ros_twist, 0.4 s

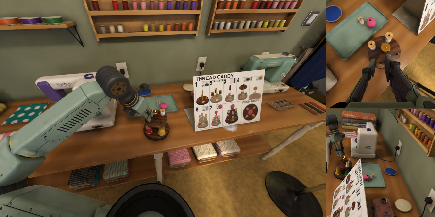R 607 -37 157, 29 -33 -90, -75 -66 0, 22. Base. Camera 236 -20 536, 71 -18 -68, -25 -97 0

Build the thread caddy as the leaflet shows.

twist: {linear: {x: -0.001, y: 0.000, z: -0.028}, angular: {x: 0.00, y: 0.00, z: 0.00}}
gripper: {position: 0.000}
cmd_vel: {linear: {x: 0.000, y: 0.000}, angular: {z: 0.000}}
